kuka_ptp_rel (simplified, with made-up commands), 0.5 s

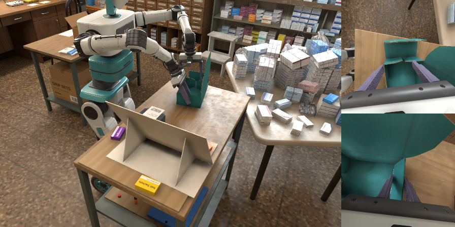R joints 108 11 -127 99 -111 54 -83, 540 -42 37, 48 1 -88, 3 -100 1, 36. L joints 99 33 -107 98 -91 74 -17, 504 144 71, 14 0 -99, 98 14 14, 100. Torso joints 385. Base. Camera 819 -1246 811, -25 78 -58, 94 33 3

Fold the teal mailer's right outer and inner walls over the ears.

R: PTP_REL {A1 -2.49, A2 -4.41, A3 -1.96, A4 0.36, A5 -8.33, A6 6.92, A7 5.83}
R: GRIP(29.0)
L: PTP_REL {A1 -0.08, A2 0.00, A3 -0.05, A4 0.00, A5 -0.08, A6 -0.09, A7 0.01}
L: GRIP(99.2)
SET_torso({t1 0.9})
